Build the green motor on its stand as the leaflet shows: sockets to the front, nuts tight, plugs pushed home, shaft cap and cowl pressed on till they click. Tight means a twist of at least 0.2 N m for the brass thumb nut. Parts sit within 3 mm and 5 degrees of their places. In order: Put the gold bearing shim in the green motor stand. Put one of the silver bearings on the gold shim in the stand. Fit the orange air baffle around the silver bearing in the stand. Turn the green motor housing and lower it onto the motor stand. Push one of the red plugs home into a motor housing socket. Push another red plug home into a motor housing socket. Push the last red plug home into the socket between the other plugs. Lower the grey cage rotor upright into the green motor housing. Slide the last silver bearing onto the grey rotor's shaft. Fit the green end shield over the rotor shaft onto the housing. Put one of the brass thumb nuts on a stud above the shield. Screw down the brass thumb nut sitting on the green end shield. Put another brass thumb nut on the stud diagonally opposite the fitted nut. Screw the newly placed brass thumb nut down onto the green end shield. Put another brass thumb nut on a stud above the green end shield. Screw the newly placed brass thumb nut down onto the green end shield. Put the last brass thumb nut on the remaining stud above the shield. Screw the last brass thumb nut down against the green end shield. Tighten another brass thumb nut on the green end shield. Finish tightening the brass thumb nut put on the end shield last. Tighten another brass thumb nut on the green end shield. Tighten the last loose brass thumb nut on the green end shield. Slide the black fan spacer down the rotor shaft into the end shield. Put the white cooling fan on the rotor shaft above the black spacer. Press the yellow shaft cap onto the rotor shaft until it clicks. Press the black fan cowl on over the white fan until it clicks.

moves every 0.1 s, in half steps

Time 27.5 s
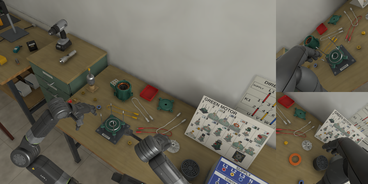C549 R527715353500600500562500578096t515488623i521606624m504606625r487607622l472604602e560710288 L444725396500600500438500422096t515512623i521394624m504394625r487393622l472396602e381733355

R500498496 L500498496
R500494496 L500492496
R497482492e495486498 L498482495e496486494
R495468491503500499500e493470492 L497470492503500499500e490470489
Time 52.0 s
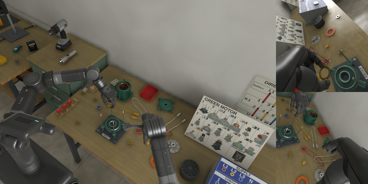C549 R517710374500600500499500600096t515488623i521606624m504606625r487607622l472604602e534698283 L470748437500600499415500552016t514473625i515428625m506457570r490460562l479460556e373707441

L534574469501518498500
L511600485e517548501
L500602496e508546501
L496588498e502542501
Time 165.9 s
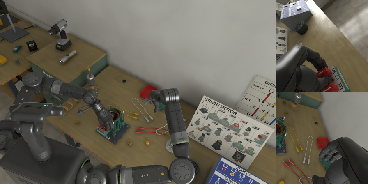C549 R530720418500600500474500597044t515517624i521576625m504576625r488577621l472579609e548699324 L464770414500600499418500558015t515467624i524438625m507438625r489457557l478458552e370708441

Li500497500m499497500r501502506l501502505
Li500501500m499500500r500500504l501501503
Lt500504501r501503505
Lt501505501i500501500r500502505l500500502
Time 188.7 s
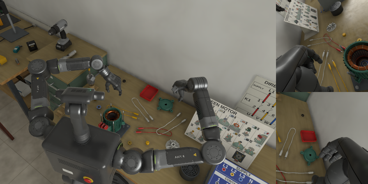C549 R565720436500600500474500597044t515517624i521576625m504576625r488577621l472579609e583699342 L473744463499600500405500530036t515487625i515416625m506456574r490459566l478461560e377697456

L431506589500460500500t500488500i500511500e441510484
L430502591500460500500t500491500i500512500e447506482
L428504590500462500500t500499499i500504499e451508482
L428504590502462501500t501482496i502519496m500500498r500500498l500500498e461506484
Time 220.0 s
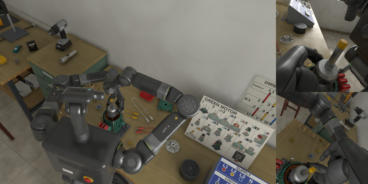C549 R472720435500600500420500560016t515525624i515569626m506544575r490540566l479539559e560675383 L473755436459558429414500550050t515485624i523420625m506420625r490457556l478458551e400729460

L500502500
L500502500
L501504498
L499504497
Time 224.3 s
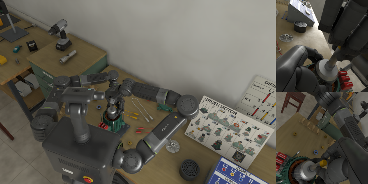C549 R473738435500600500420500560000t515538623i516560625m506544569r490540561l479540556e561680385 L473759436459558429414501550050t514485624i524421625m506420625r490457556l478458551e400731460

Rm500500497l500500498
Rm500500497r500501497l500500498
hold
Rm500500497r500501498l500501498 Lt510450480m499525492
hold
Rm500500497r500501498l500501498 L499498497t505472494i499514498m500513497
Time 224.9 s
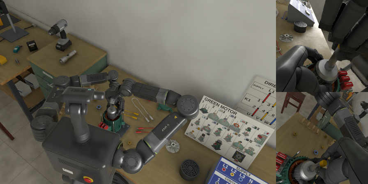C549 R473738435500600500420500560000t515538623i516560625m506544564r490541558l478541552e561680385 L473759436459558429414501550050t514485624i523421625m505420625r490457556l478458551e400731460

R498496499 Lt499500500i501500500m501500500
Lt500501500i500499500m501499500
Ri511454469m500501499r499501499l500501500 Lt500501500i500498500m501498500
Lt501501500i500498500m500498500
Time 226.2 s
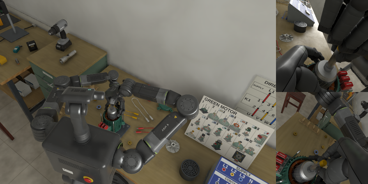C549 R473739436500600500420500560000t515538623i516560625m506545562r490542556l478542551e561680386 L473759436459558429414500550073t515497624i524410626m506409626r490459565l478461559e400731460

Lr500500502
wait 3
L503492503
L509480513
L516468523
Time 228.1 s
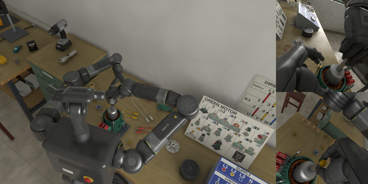C549 R473739435500600500420500560000t516538623i516560625m506545562r490543556l478542551e561680386 L477743457459558429414501550073t515497624i524410626m506409626r490459566l478461559e416720459

R499486497
R499484497
R499484497
R499484497
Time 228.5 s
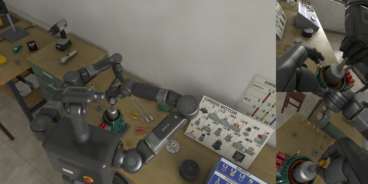C549 R473738435500600500420500560000t516538623i516560625m506545562r490543556l478542551e561680385 L477743457459558429414500550073t515497624i524410626m506409626r490459566l478461559e416720459

R498486495
hold
hold
R499490497
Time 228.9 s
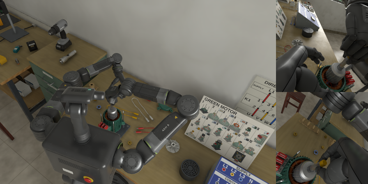C549 R473738435500600500420500560000t516538623i516560625m506545562r490543556l478542551e562680385 L477743457459558429414500550073t515497624i524410626m506409626r490459566l478461559e416720459

hold
hold
R499484497
R499484497502500501500
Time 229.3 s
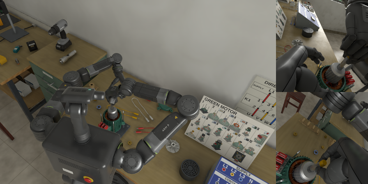C549 R473737435500600500420500560000t516538623i516560625m506545562r490543556l478542551e562680385 L477743457459558429414500550073t515497624i524410626m506409626r490459566l478461559e416720459

R499486497503500503500
R500492496503500503500
R502492496503500503500
R500492496503500503500
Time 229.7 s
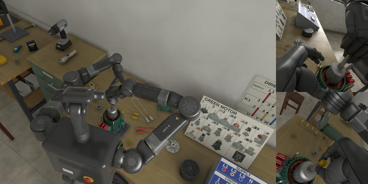C549 R473737435498600502420497560000t516538623i516560625m506545562r490543556l478542551e563681384 L477743457459558429414500550073t515497624i524410626m506409626r490459566l478461559e416720459

R500490496
R499490497502500501500
R499490497502500501500
hold
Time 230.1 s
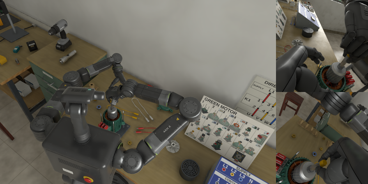C549 R474737435496600503420495560000t516538623i516560625m506545562r490543556l478542551e564681383 L477743457459558429414500550073t515497624i524410626m506409626r490459566l478461559e416720459

hold
hold
R496492498502500501500t505540476i511454468
R496496498503500503500
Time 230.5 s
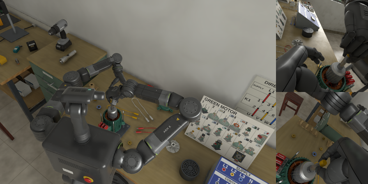C549 R474737435496600504420495560000t516538623i516560625m506545562r490543556l478542551e564681383 L477743457459558429414500550073t515497624i524410626m506409626r490459566l478461559e416720459

R496500498
R496502498
R496502498
R497504497
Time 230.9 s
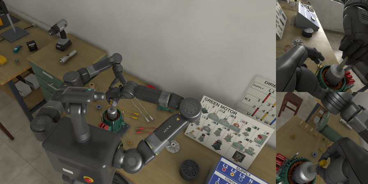C549 R473739435495600504420493560000t515538623i516560625m506545562r490543556l478542551e564682383 L477743457459558429414500550073t515497624i524410626m506409626r490459566l478461559e416720459

R499504497502500501500
R499502497
R499502497
R499502497
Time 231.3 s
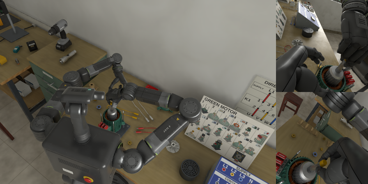C549 R473742435495600505420493560000t515538623i516560625m506545562r490543556l478542551e565683384 L477743457459558429414500550073t515497624i524410626m506409626r490459566l478461559e416720459

R497502497
R497500497
R497502497e497500503
R498502499e497500503
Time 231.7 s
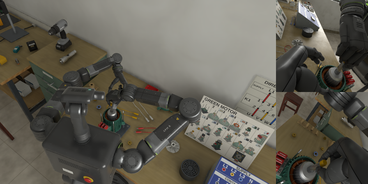C549 R473744435494600505420493560000t515538623i516560625m506545562r490543556l478542551e564684384 L477743457459558429414500550073t515497624i524410626m506409626r490459566l478461559e416720459

R499502497e499502502
R499502497e497502503
R499500497e497502503
Re499504502
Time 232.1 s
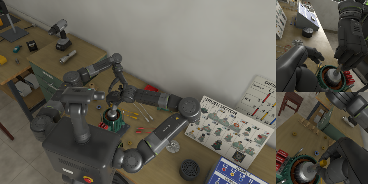C549 R473747435495600505420493560000t515538623i516560625m506545562r490543556l478542551e564684385 L477743457459558429414500550073t515497624i524410626m506409626r490459566l478461559e416720459

hold
hold
R497502497
R497514497
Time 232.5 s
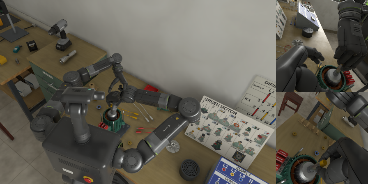C549 R473747435494600505420493560000t515538623i516560625m506545562r490543556l478542551e564685385 L477743457459558429414500550073t515497624i524410626m506409626r490459566l478461559e416720459

R499520497e497508507
R499516497e498506505
R499512497e495506506
R499510497e498508505
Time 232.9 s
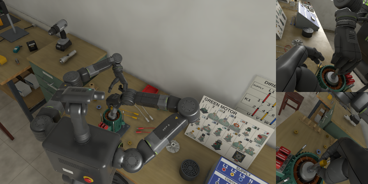C549 R473753435495600505420493560000t515538623i516560625m506545562r490543556l478542551e564687387 L477743457459558429414500550073t515497624i524410626m506409626r490459566l478461559e416720459

Re499504502
R497494497
hold
hold
R499492497
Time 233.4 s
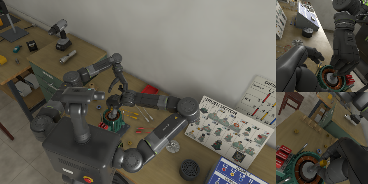C549 R473754435494600505420493560000t515538623i516560625m506545562r490543556l478542551e564688387 L477743457459558429414500550073t515497624i524410626m506409626r490459566l478461559e416721459

R499496497
R498498499
R498500499t507539476i511453467
R499498497
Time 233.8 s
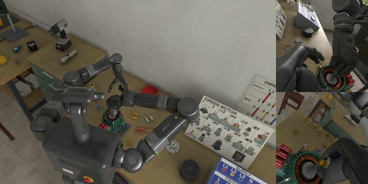C549 R473756435495600505420493560000t515538623i516560625m506545562r490543556l478542551e564688388 L477743457459558429414500550073t515497624i524410626m506409626r490459566l478461559e416721459

R497498497
R497498497
R497500497
R499500497
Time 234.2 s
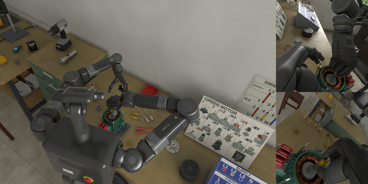C549 R473757435494600505420492560000t515538623i516560625m506545562r490543556l478542551e564689388 L477743457459558429414500550073t515497624i524410626m506409626r490459566l478461559e416720459

hold
R498490499
hold
R498492499
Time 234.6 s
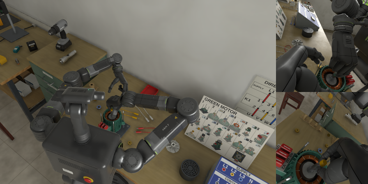C549 R473757435495600505420493560000t515538623i516560625m506545562r490543556l478542551e564689388 L477743457459558429414500550073t515497624i524410626m506409626r490459566l478461559e416721459

hold
hold
hold
R497500497t504529486i507464480
Rt501509497i502488496
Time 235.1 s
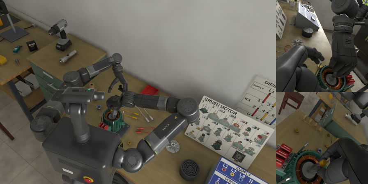C549 R473757435494600505420492560000t515538623i516560625m506545562r490543556l478542551e564689388 L477743457459558429414500550073t515497624i524410626m506409626r490459566l478461559e416721459

R499498497t500499500i500501500
Ri499502500
Rt500499500i499502500
Rt500499500i500502500
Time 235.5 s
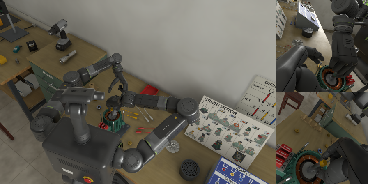C549 R473757435494600505420492560004t515535624i515563626m506545562r490543556l478542551e564689388 L477743457459558429414500550073t515497624i524410626m506409626r490459566l478461559e416721459

Rt500492500i500506500m500500502r500499502l500499501
Rt500489500i500507500m500499505r500498503l500498503
Rt500492501i500504500m500497506r501497505l501498505
Rm500500505r500499506l501499503
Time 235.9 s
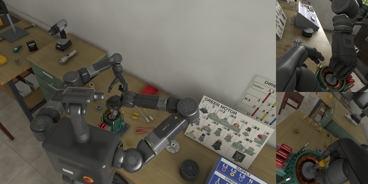C549 R473757435494600505420493560015t515525624i515569626m506543568r490540560l478540555e564689388 L477743457459558429414500550073t515497624i524410626m506409626r490459566l478461559e416721459

Rm500500502
Rm500500502r500500504l500500502
Rm500500502
Rm500500502r500500502
Rm500500502l500500502
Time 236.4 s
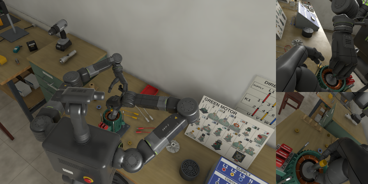C549 R473757435494600505420493560016t515525625i515569626m507544570r490540565l478540557e564689388 L477743457459558429414500550073t515497624i524410626m506409626r490459566l478461559e416721459

R499492497m500500502 L496500500503500499500t500497500i500502500m500503500
R499466497m500500502 L483508508509496495500t500491500i500508500m500509500
R503440497500502500500m500500502 L468518516515492491500t500488500i500511500m500512500
R521422496499510497500m500500502l501499501 L452528524521488488500t500498500i500500499m500501500
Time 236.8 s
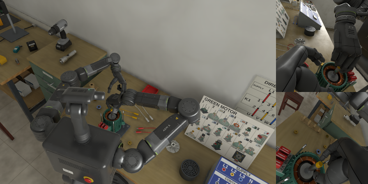C549 R474751435494600505421492560016t515525625i515569626m507543573r490541566l478540559e565687386 L475745459463563432412500548058t515490624i524417626m506417626r490459566l478461559e411721460

R546418496499518497500e522470442 L442534531526486486500t501485499i499506500m500507499r500500498l501500499
R573428494499524497500e532480424 L440538535529484485500t500499500i500503500m500504500r500501500l501500500
R594442492496528498500e540498417 L443540534528484486500t500497500i500505500
R605456491496528498500e540512417 L444542532530484487500t500488498i500507499m500507498r499500500
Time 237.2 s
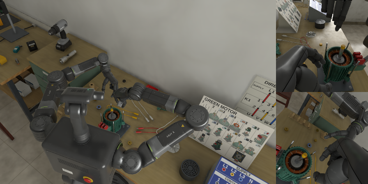C549 R488736434497600504431494572016t515525625i516569626m507543574r490541566l479539560e571683371 L463754467477578442408501538047t515484624i524421625m506422626r490460566l479461559e392722461

R606460493496528498500e536516420 L447544531530486487500t500501500i500501500m500500499r499500500
R607466491497528497500e529520425 L447548529532486488500t500503500m500498500
R607466491497528497500e522522431 L451554526531484490500
R607466491497528497500e518522436 L454558523531484490500
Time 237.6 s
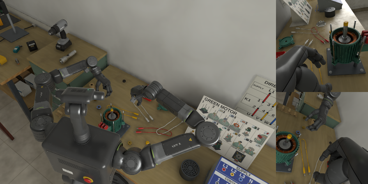C549 R510729433498600503447496585016t515525625i516569626m507543574r490541566l479539560e578687354 L453765474489591459404501528046t515483624i524423625m506422625r490460566l479461559e374725457

R608466494496528498500e515522443 L460562519530484492500t500501500
R606468493496528498500 L467564516532486493500
R603470492497528497500 L473568512532486493500
R591472493497524497500 L479572508532486493500e449516472
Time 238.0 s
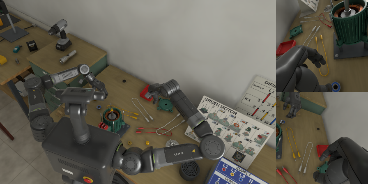C549 R533722431499600501465499594016t515525625i516569626m507543574r490541566l479539560e581693343 L446779478497598480402501518047t515484624i524422625m506422625r490460566l479461559e361729451

R568478496496518498500 L483570503529486494500e457512474
R537486497 L489560500526488496500
R512494499499504497500 L495546498521490498500
L499524497512494499500
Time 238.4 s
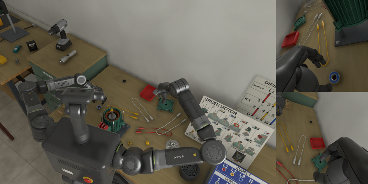C549 R542719431500600500473500596016t515525625i516569626m507543574r490541566l479539560e582694341 L444792479501600498400501509047t515484624i524422625m506422625r490460566l479461559e354731447

hold
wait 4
L500498500
hold
hold
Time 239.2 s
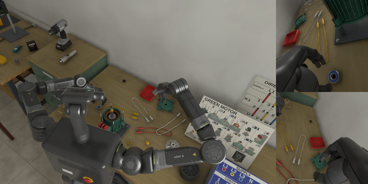C549 R542720431501600500474500596016t515525625i516569626m507543574r490541566l479539560e582693341 L444793480501600500400501508047t515484624i524422625m506422625r490460566l479461559e354732446

L498502499
L500522496
L499544493
L499554493
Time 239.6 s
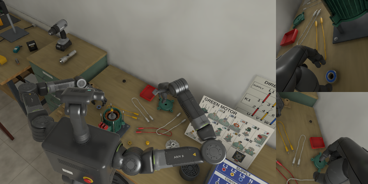C549 R542720431501600500474500596016t515525625i516569626m507543574r490541566l479539560e582693341 L444798479501600500400501508047t515484624i524422625m506422625r490460566l479461559e354734446

L499546497
L501526498
L500508500
hold
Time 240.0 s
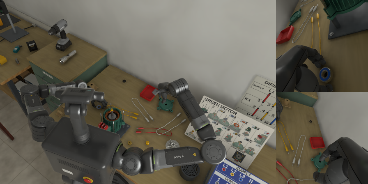C549 R542719431501600500474500596016t515525625i516569626m507543574r490541566l479539560e582693341 L444804479501600500400501508048t515485624i524422625m506422625r490460566l479461559e355736446

hold
Lt500497500i500503500m500503500
Lt500495500i500505500m500505500
Li500505500
Li500505500m500505500
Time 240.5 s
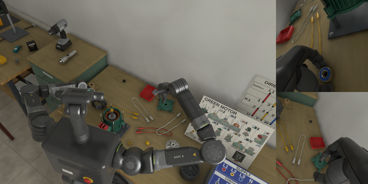C549 R542720431501600500474500596016t515525625i516569626m507543574r490541566l479539560e582693341 L444804479501600500400501508043t516484624i524427625m506426625r490460566l479461559e355736446

Lt499495500i500505500m500505500
Li500505500m500505500
Lt499500500i500505500m500505500
L499504497499500497500i500505500m500505500
